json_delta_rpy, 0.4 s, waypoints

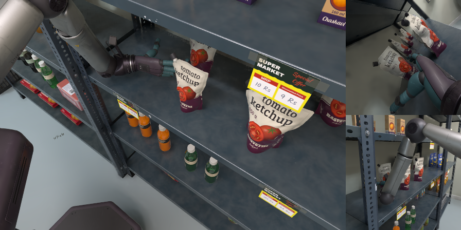R 456 -504 1022, 55 -84 2, -84 -55 -2, 96, tips 15 -31 112, 21 124 112, 4 124 114, -13 125 110, -29 121 89. Camera -241 -441 1583, 60 -4 -80, -12 -99 -5

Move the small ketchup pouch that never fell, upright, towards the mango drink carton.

{"arm": {"position": {"x": -8.9, "y": -20.1, "z": 1.2}, "rotation": {"roll": 2.2, "pitch": 1.9, "yaw": 0.6}, "thumb": {"thumb_x": -0.3, "thumb_y": -0.5, "thumb_z": -0.3}, "middle": {"middle_x": -0.1, "middle_y": 0.1, "middle_z": -0.1}, "ring": {"ring_x": 0.1, "ring_y": 0.1, "ring_z": -0.1}, "little": {"little_x": 0.2, "little_y": -0.6, "little_z": -0.2}}}
